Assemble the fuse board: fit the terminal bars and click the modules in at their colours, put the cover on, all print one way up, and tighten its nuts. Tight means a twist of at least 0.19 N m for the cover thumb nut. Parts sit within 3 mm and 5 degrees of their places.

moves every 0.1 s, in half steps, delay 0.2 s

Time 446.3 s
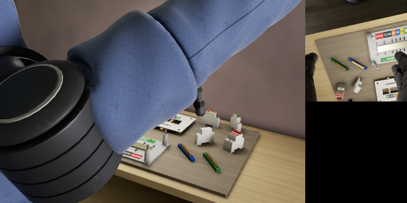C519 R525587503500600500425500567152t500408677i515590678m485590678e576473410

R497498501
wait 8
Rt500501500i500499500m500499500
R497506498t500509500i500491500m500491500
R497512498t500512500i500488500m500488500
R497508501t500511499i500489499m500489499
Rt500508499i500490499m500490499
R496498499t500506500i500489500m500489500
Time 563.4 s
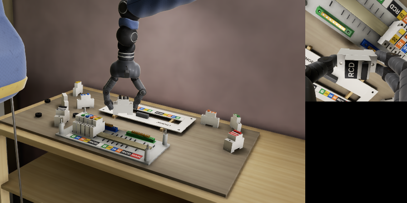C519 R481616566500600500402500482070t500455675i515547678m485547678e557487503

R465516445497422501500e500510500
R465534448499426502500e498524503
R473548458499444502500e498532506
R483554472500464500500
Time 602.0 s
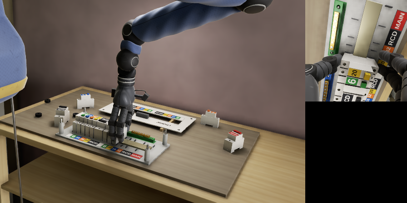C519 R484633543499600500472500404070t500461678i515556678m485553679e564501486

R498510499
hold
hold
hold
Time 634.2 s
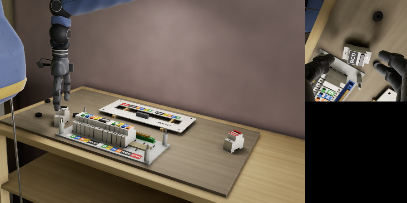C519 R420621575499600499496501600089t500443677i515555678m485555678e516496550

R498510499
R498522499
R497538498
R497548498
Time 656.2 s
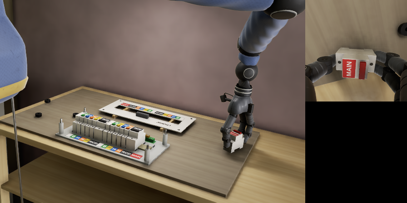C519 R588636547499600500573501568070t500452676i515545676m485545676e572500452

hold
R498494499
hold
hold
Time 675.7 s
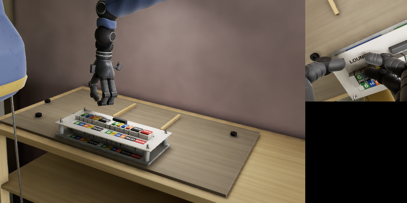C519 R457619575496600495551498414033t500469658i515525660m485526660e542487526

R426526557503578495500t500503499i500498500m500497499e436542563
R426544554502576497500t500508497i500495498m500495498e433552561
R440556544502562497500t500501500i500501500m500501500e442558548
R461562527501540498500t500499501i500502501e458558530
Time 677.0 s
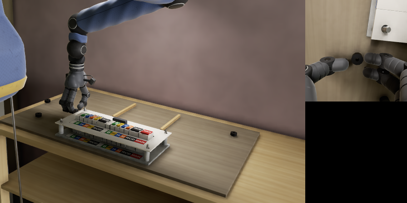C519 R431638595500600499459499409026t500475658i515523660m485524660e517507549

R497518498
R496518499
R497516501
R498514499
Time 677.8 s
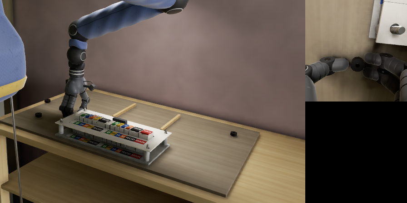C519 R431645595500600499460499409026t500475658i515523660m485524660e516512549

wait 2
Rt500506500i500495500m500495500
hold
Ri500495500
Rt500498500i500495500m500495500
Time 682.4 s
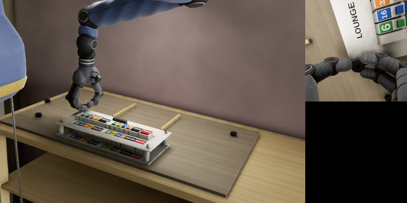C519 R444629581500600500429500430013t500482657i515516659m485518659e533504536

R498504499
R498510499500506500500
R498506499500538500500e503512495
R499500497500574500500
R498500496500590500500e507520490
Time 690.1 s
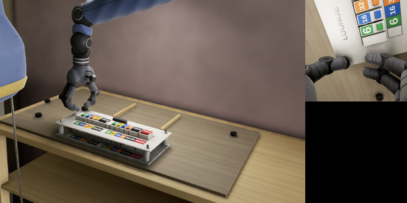C519 R440627576500600500429500430031t500471662i515525660m485524660e531498538

R501514503t500503497
R497518498t500503498e495506504
R497514498e496508502
hold
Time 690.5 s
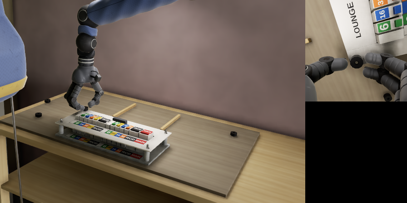C519 R443629581499600500429500430029t500473659i515525660m485524660e531498537

hold
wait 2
Ri500499500m500499500
R498498499t500504500i500495500m500495500
R499498502
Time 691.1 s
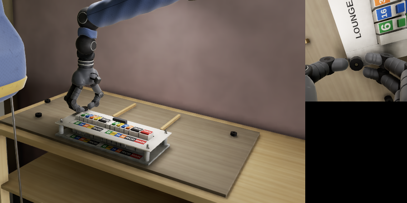C519 R443630581500600500429500430028t500474659i515525660m485524660e531499538

Rt500504500i500495500m500495500
Rt500503500i500495500m500495500
R498498499t500503500i500495500m500495500
Rt500502498i500497498m500498498
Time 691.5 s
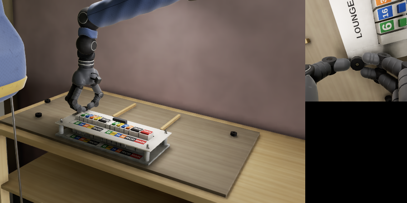C519 R443630581500600500429500430018t500478659i515519661m485519660e531499538

Rt500508494i500492495m500493495
R498498499500504500500t500515490i500487492m500487492
R498496499500524500500t500516490i500486492m500485492
R498496499500546500500t500517491i500485493m500484492
R497494498500554500500
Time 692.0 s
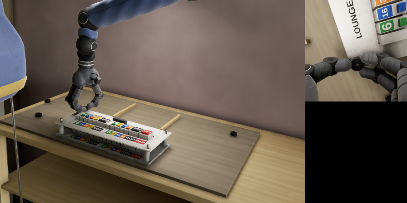C519 R443631581499600500427500432014t500481657i515517659m485517659e531499538

R497494498500556500500e503510495
R497496498500558500500
R497496498500554500500
R498496499500534500500
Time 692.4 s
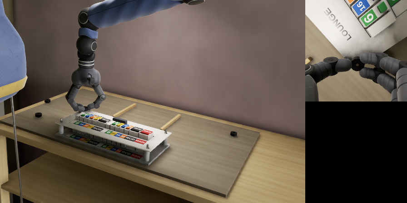C519 R443631581500600500406500467013t500481657i515516660m485517660e532502537

hold
hold
R497496501500520500500
R497496501500538500500
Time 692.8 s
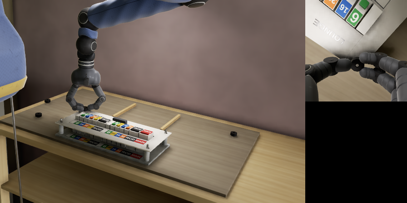C519 R443631580500600500401500487013t500481657i515515660m485517660e532504536

R497496501500544500500
R497496501500542500500e502506497
R499496502499526502500
R498496503499510502500
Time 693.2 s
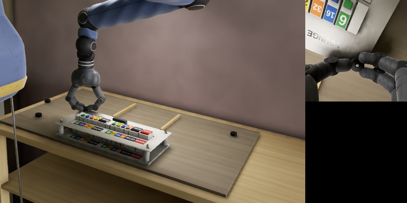C519 R444631580500600500401500513011t500482657i515514659m485517660e533506535

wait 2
R496494502t500508496i500494497m500491496
R495494504t500499500i500499500m500499500
Rt500498500i500502500m500501500
Rt500498500i500503500m500503500
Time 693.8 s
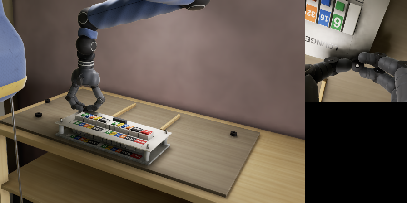C519 R443631580500600500402500520012t500481657i515513660m485517660e533506535

Rt500498499i500504499m500504499
R497496501t500495500i500509499m500506500
Rt500494501i500510499
Rt500496501i500507500
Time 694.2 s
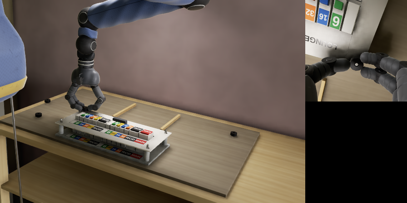C519 R443630581500600500402500521018t500478657i515517660m485520660e533506535

Rt500500501i500502500
hold
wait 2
R498488499
R494476498500498500500
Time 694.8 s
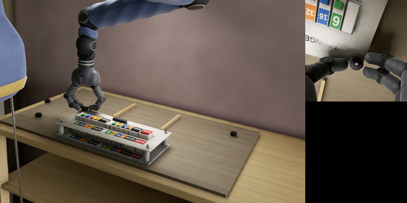C519 R443630581499600500402499521028t500474659i515525660m485524660e533506535

R480464501500486500500e484448521
R461460505501470498500e468434537
R436470510499450497500e451458549
R416488511498434499500e435480558
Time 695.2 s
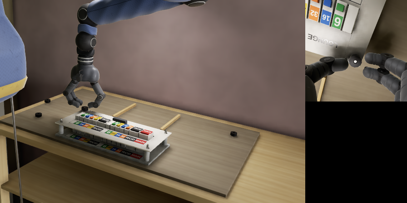C519 R442626581499600500401499516028t500474659i515525660m485524660e531501537

R406498512498424499500
R403498512500422500500
R402500514499422502500
R401512511499422502500e416498554
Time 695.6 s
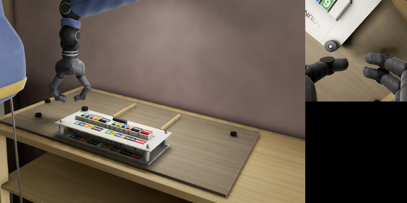C519 R425623583500600500405500469028t500474659i515525660m485524660e517494550

R405528513502424501500e411506551
R413540512502430501500
R438550507502448501500e448550523
R463550504502470501500e472556510
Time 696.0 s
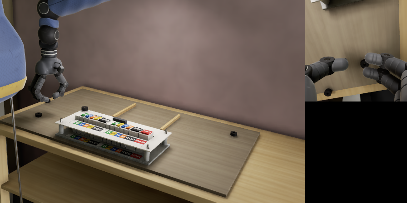C519 R404626587500600499439500421028t500474659i515525660m485524660e497493563

R483540501502486501500
R494524498
R499510497
hold
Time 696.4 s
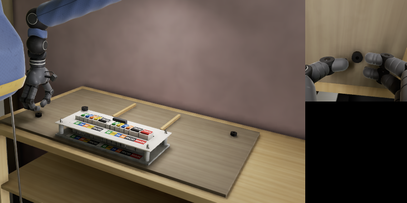C519 R394637588500600500463500407028t500474659i515525660m485524660e488502567

R496498499
hold
R498500499
R498506499
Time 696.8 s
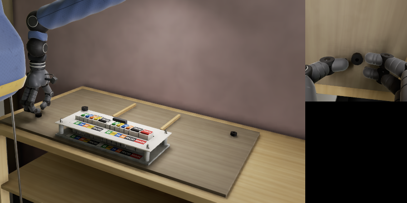C519 R394638588500600500463500407028t500474659i515525660m485524660e488503566

R497514498
R497518498
R496518499
R497518501
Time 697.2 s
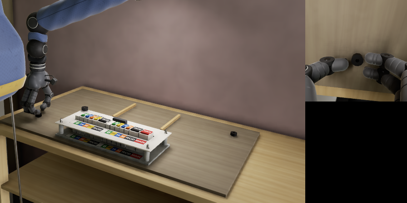C519 R394640588500600500463500407028t500474659i515525660m485524660e488505566

R498516499
hold
hold
hold
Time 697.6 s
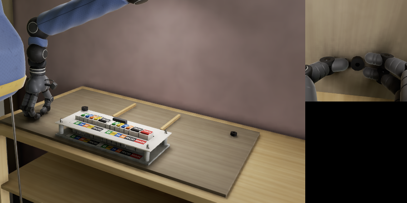C519 R394644588500600500463500407028t500474659i515525660m485524660e487508566

hold
Rt500505500i500496501m500496500
Rt500506500m500495500
Ri500495500m500495500
Rt500503500i500495500m500495500
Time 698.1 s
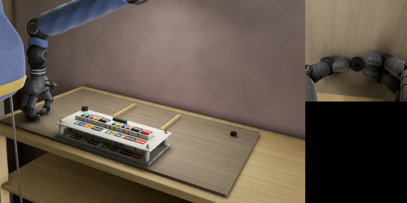C519 R394645588500600500463500407024t500477659i515523660m485523660e487508566

Rt500502500i500495500m500495500
Rt500497500i500495500m500500499
Rt500500499i500499499m500498499
Rt500506496i500496497m500495497
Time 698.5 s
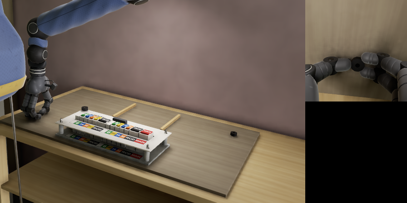C519 R394644588500600500463500407016t500480659i515518661m485518661e487508566

Rt500509495i500496497m500493497
hold
Rt500507497i500494498m500493497
hold
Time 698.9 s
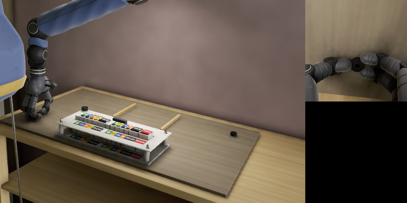C519 R394645588500600500463500407013t500481657i515517659m485517659e487508566

hold
R498496499
R498492499
R497484501
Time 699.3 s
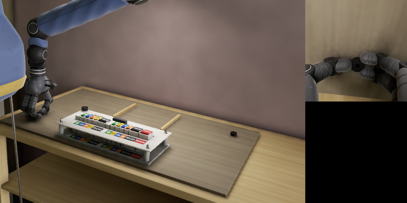C519 R394645588500600500463500407013t500481657i515516660m485517659e487508566

R498474499498498499500
R504456491498492499500
R511440481500480500500e519448496
R526434457500458500500
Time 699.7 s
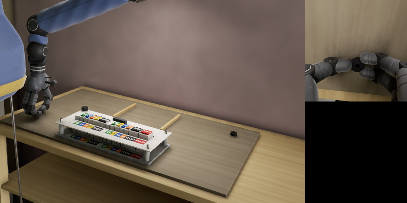C519 R395640588500600499464499407013t500481657i515516660m485517659e488506566

R542438437500440500500i500494497m500492496
R552450426500428500500t500508497i500493497m500491496
R555466421498422499500t500509496i500492496m500490496
R555480421498420499500t500510496e552460470
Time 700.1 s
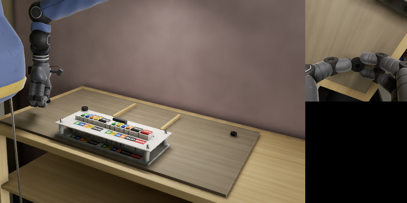C519 R402627577500600501499501400013t500481657i515516660m485517659e495493564

R554490423498420499500e550470468
R554496423498422499500e548478467
R553498425498426499500
R546498435498434499500
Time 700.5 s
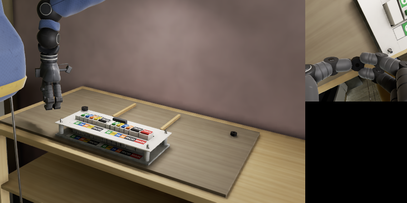C519 R415623560500600501557501418012t500481658i515516659m485515659e507484557

R536504447498448499500
R521510466498468499500
R508514484498484499500
R501508496t500509496i500493497m500493497
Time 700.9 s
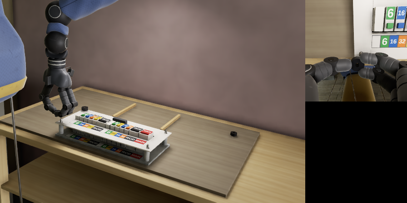C519 R425624547500600500587501451012t500481658i515516659m485515659e516482550

R498502499t500507497i500495498m500495498
Rm500495497
hold
Ri500495497m500494497
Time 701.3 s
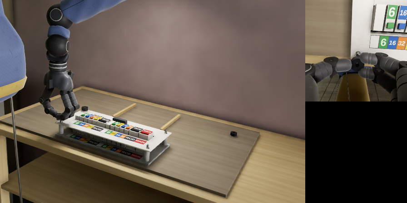C519 R425626546500600500589500455012t500481658i515516660m485515660e517484550

hold
R499498502
R502498508
R504498512
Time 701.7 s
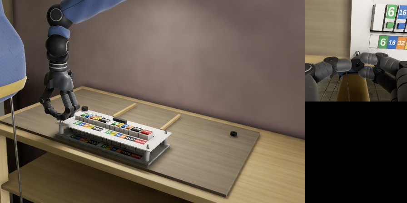C519 R426626546500600500589500455013t500481658i515516660m485516659e517484550

R504498512
R502500508
R499502502
R497504498
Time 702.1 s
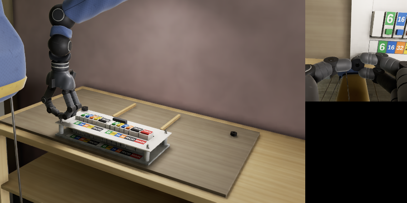C519 R427626548500600500589500455013t500481658i515516659m485516659e518483549

R497506498
R497508498
hold
hold
